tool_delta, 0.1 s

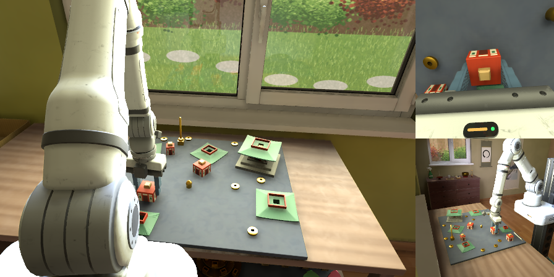R -168 555 625, 0 100 0, 99 0 -17, 50. Base. Camera 600, 1 51 86, 100 -2 0

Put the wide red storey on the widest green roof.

R514518474500500502494 B500500500
